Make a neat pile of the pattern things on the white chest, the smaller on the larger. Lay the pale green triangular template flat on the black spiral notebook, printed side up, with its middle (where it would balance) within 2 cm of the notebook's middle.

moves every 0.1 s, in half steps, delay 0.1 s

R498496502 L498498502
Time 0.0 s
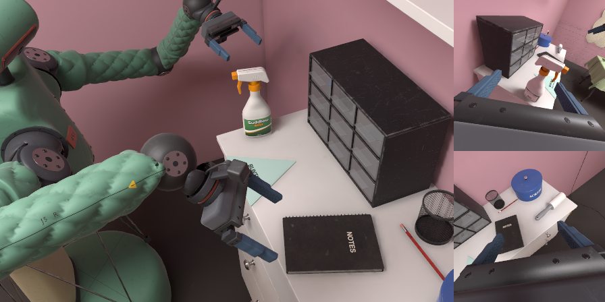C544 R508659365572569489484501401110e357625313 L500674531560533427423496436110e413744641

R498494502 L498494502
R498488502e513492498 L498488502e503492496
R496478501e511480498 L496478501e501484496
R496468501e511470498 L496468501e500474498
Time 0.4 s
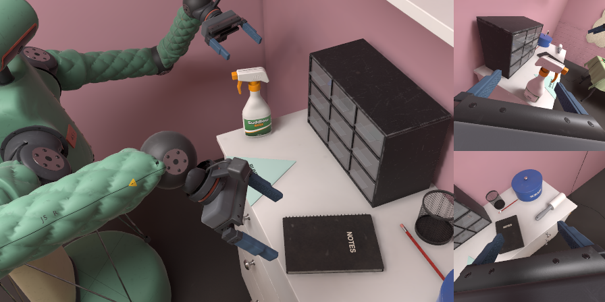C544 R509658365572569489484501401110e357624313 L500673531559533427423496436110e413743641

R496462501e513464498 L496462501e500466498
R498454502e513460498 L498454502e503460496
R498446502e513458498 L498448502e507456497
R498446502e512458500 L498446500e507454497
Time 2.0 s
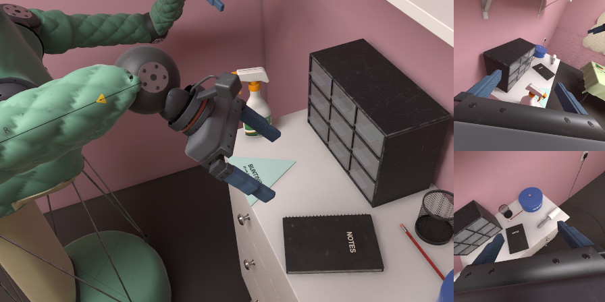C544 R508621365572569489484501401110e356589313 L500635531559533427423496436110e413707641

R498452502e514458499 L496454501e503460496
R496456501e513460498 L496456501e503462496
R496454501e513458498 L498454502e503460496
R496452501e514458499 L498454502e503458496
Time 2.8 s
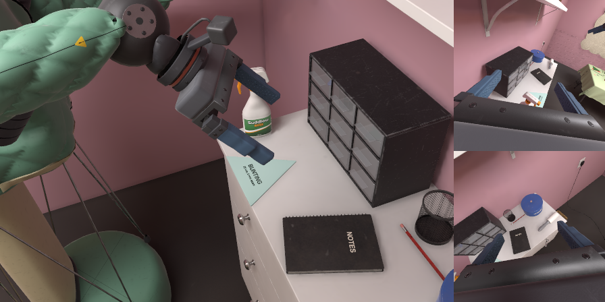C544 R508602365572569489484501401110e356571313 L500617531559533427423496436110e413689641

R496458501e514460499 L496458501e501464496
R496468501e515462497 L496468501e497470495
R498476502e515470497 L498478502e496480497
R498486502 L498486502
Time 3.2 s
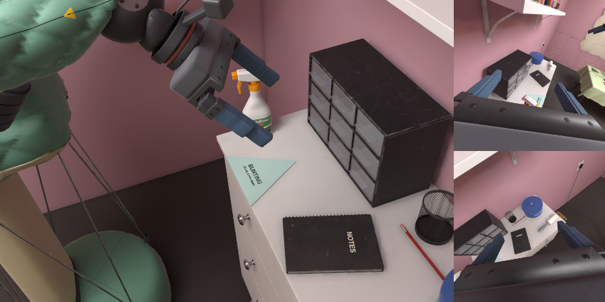C544 R508595365572569489484501401110e356562313 L500610531559533427423496436110e413681641

hold
hold
hold
hold
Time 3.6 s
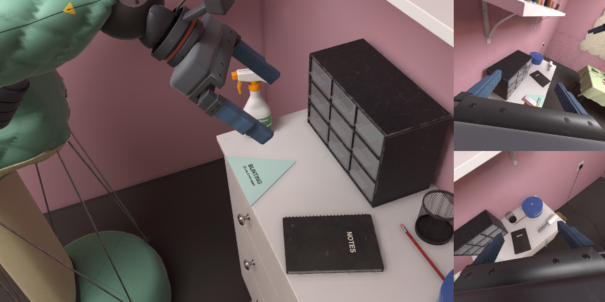C544 R509595365572569489484501401110e356560313 L501609531559533427423496436110e413679641

R498518512497504495500
R504546521491508492500
R513568531488512490500
R517582540484514485500 L497498504
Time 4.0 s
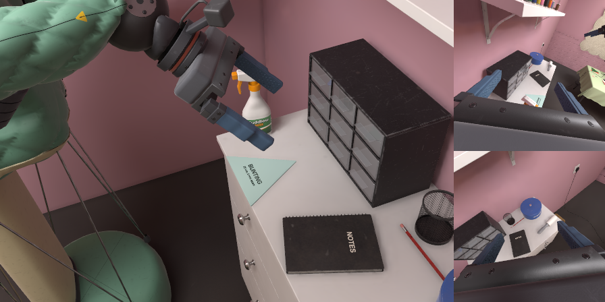C544 R510601368574566483480497402110e359559313 L500609531560533427423496436110e413679641

R520590546484514485500
R520588548486514485500
R523584551488514486500
R525580555492514486494
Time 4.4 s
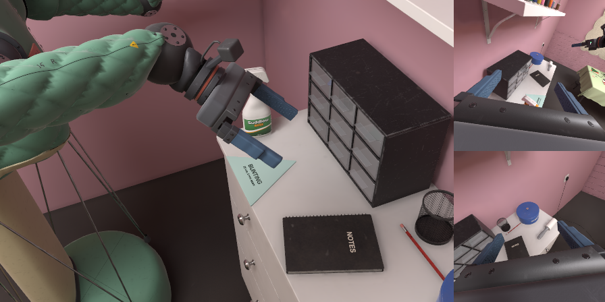C544 R515622378577555469469490406110e378563311 L500609531559533427423496436110e413679641

R523566553496510489500 L496496501
R519556552497508491500
R516546546499506494495
R512534535500504498500
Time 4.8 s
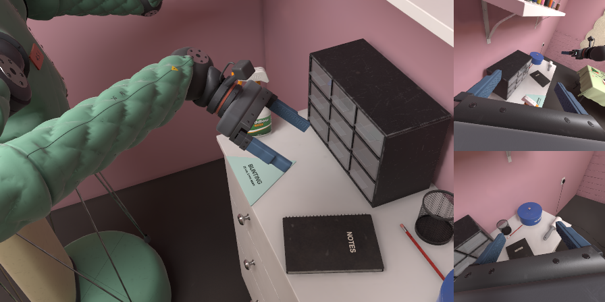C544 R521637389578548461461490409099e406583307 L500609531559533427423496436110e413679641

R508520526502502498500
R504514523
R505514519502502500500
R507518519504502501500e547692512
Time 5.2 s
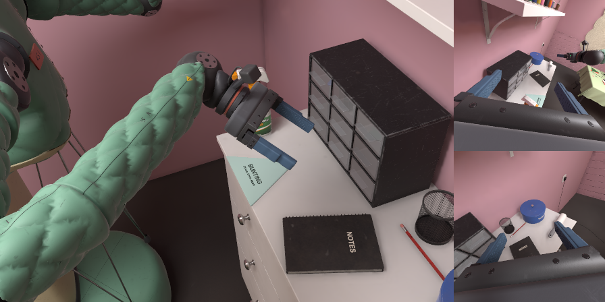C544 R523642395578548460459491409099e418606306 L500609531559533427423496436110e412679642

R507520518504502501500e541668522
R506518523504502501494
R509526542511500504500
R512534559519500507500
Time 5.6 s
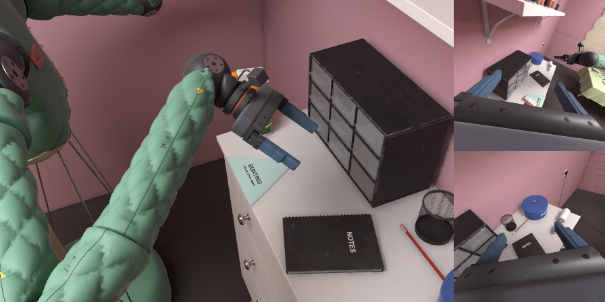C544 R526647400577551461458494409099e426637310 L500609531559533427423496436110e413679641

R513540565523500510500
R508540568526500515496
R500536565531500518491
R494534558533500518500
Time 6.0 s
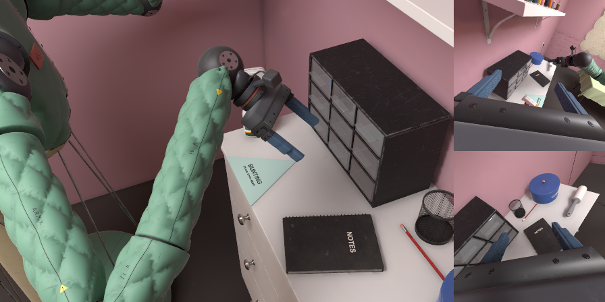C544 R528657414571565472458507410084e438664322 L500609531559533427423496436110e412679642

R485532550531498518497e516556537
R481532549534498516500e508530522
R477532547534500516496e501512508
R473534546534502516500e496526511
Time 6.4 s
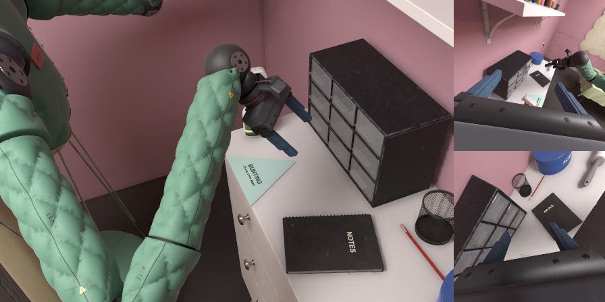C544 R526664426561578491456524413077e441675329 L500609531559533427423496436110e413679642

R469538545536502517496
R464542542536502515500
R458544539537502511500
R454550541535504508500
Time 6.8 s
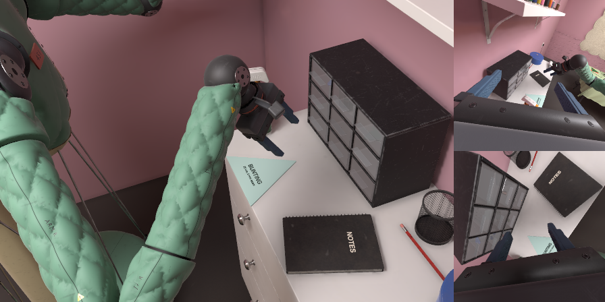C544 R519674435552585512451541423073e437683331 L500609531559533427423496436110e413679641

R448556539535506506500
R447560537536508502500
R445566537535508498500
R445570533532508492500
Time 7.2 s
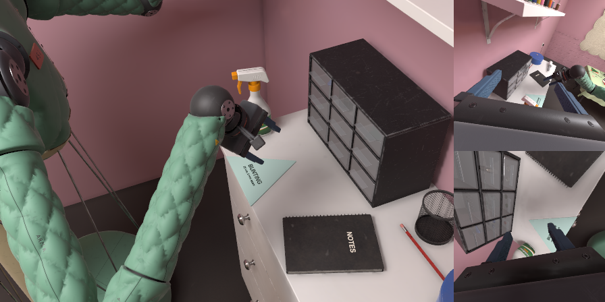C544 R508687444550580533446558439073e421699333 L500609531559533427423496436110e413679641

R446570529530510489500
R446576527529512487500
R448578527528512483500
R453584526528514479500
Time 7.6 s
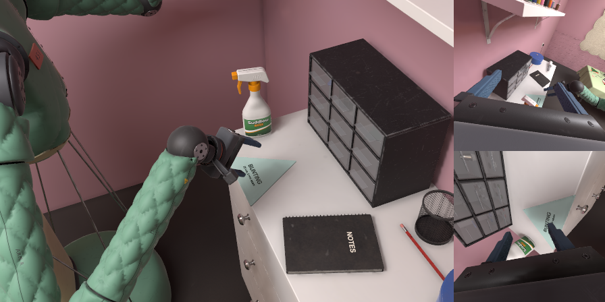C544 R497704450560566545448575459073e392718340 L500609531559533427423496436110e413679641

R457584525528514479500
R465584524526512482500e354546575
R478578522523510486500e393530564
R491562519516506493500e439520548
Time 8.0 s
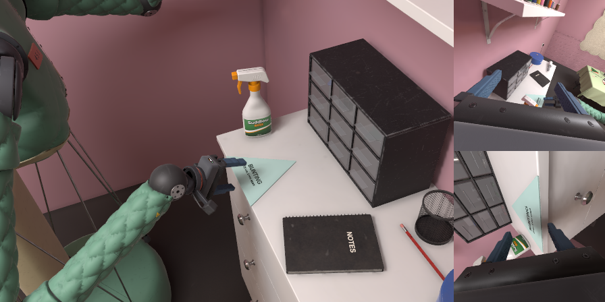C544 R489722455572547550457588480073e354732355 L500609531559533427423496436110e413679641

R499544514509502497500e480514531
R503520509e501508514
R499506504e507506505
Re510504502
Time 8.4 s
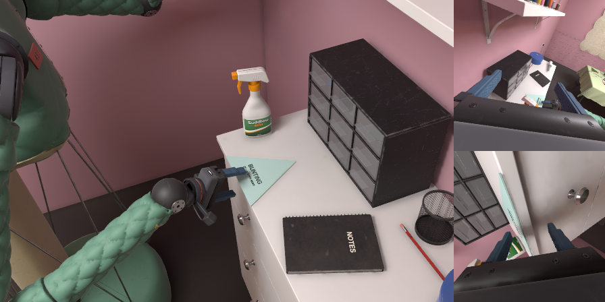C544 R489731458574542552458590486073e345734362 L500609531559533427423496436110e413679641

hold
L496496499
R498496500
R498496500
R496494499
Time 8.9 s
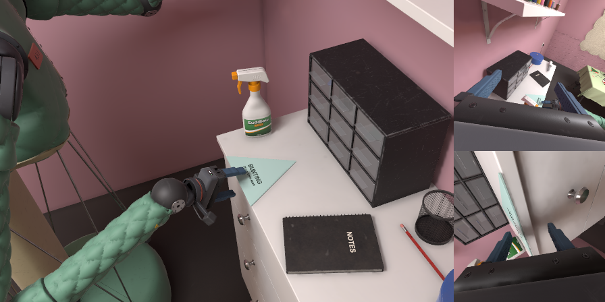C544 R489731458574543552458590486073e345735362 L500609531559533427423496436110e413679641

hold
hold
hold
R506504503
R509512504
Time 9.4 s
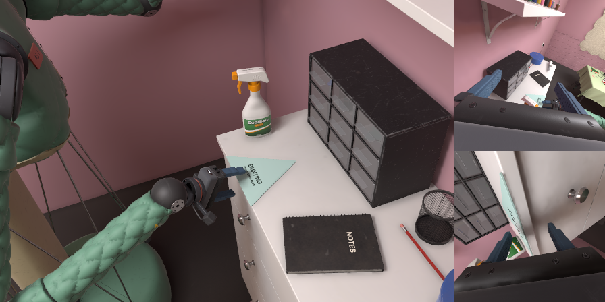C544 R489731458574543552458590486073e345734362 L500609531559533427423496436110e413679641

R509518504500502498500 L498498502
R506520503
R502514502
R498506500
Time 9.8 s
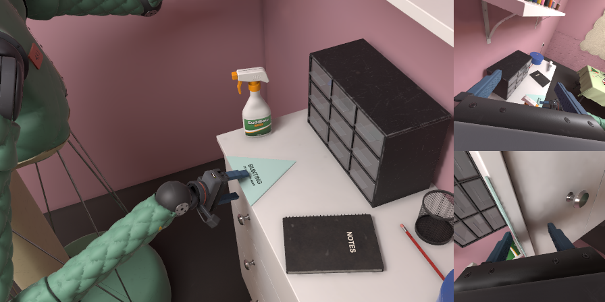C544 R491735458575542551459590487073e345736364 L500609531559533427423496436110e413679641

R494502497500500500497
R491502496
R485502493
R479502492
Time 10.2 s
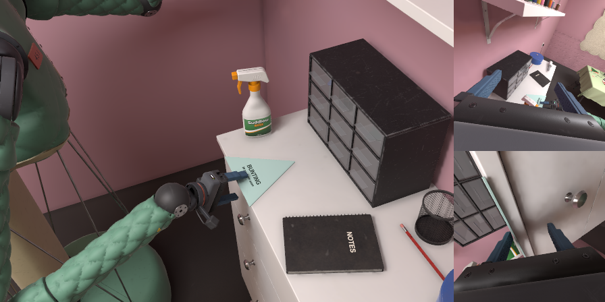C544 R490735458575541552460591487072e344735364 L500609531559533427423496436110e413679641

R483502495
R488500498
R492494499501500496500
R496486499504500491491
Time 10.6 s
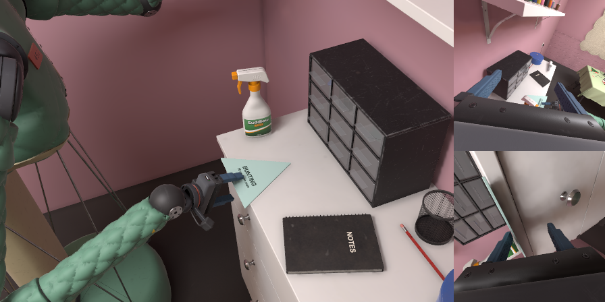C544 R487735457576540552460591487071e340734363 L500609531559533427423496436110e413679641

R500478500507500481500e495494495
R502474500509500471483e489492494
R500476500510500467500e486494499
R498478500510500467479e488496500
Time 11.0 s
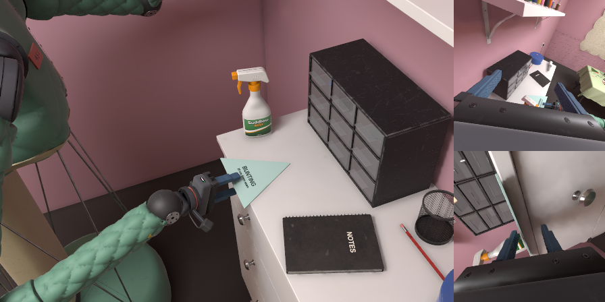C544 R488731457581525553476597492047e337733362 L500609531559533427423496436110e413679641

R498478500510500465500e492496499
R498480500510500467500e498498498
R496490499507500481500e502500498
Re506502501
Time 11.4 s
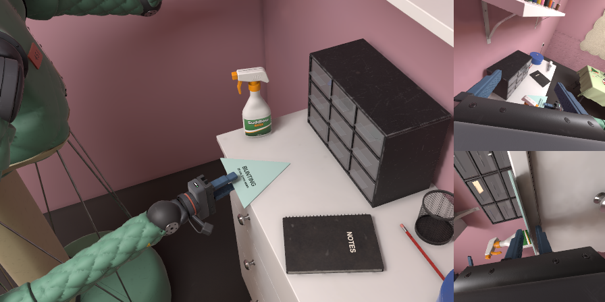C544 R488727457584501554499600499026e334731362 L500609531559533427423496436110e413679641

hold
R498498502500500500474
hold
hold
hold
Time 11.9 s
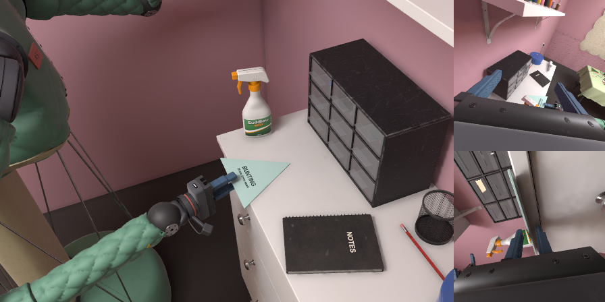C544 R487727457584500554500600500025e333731362 L500609531559533427423496436110e413679641

R498496500
hold
hold
hold
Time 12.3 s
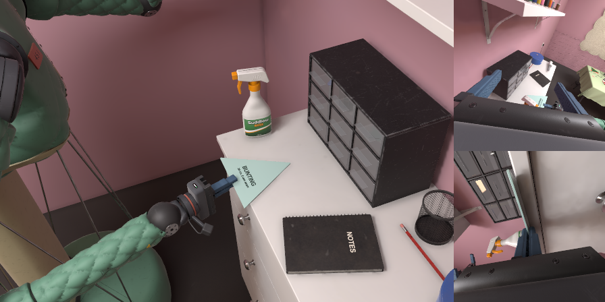C544 R487727457584500554500600500002e334731362 L500609531559533427423496436110e413679641

R501484496
R506468491
R515456474500500502500
R526452456499500504500
R540452436497500508500
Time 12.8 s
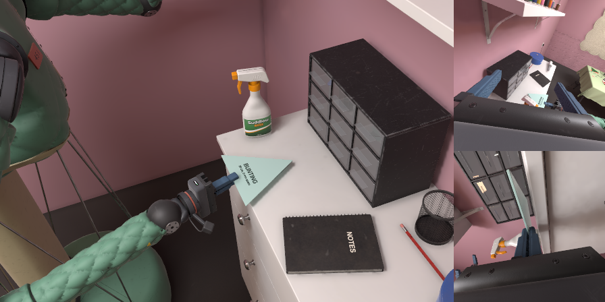C544 R489722454584501554499600500002e336730359 L500609531559533427423496436110e413679641

R550458424496500509500
R556464417496500509500
R556472415496500509500
R556476415496500509500
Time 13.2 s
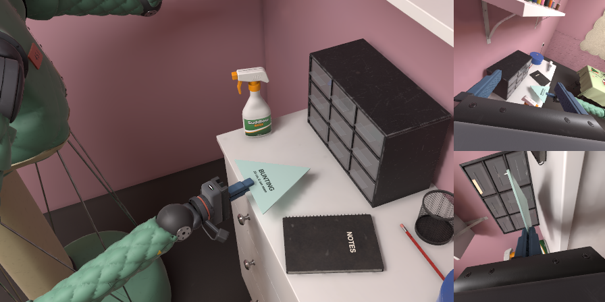C544 R500713438583508555492600497002e348719342 L500609531559533427423496436110e413679641

R556480415496500509500
R558484413496502509500
R558490413496502509500
R560496417496500511500
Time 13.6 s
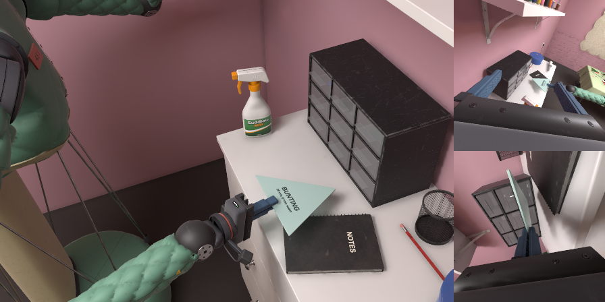C544 R513710419582516555484599495002e361700322 L500609531559533427423496436110e413679641

R560500417496500511500
R553506432496500509500
R541512451497502506500
R525512472
